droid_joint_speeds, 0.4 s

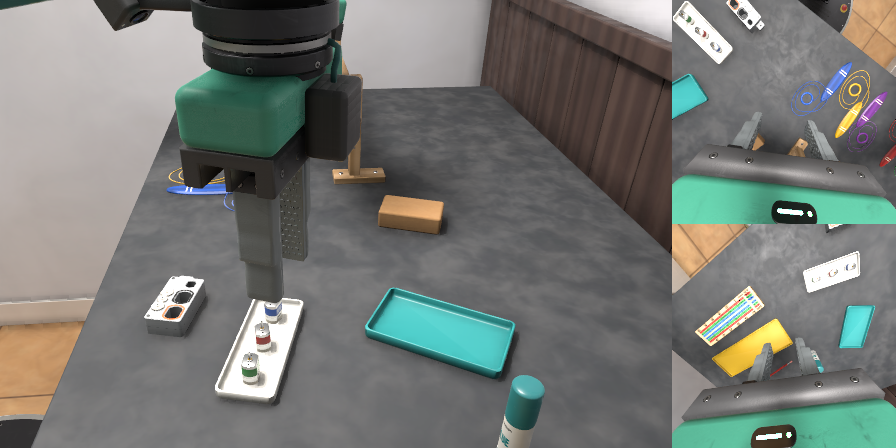R joints 113 60 -105 105 -78 92 -110, 556 -347 235, -1 0 -100, 45 89 0, 34. L joints 92 26 -85 83 -77 99 -104, 617 94 201, -19 -7 -98, -30 95 -1, 64. Torso joints 590. Camera 539 -632 432, 16 84 -52, 98 -18 1

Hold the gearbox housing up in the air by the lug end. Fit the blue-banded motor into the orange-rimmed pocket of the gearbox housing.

[-0.16, -0.33, -0.05, 0.11, -0.07, -0.24, 1.62, 0.69, -0.31, -0.02, 0.10, 0.28, 0.31, -0.41, 1.04, 0.42, 0.000]
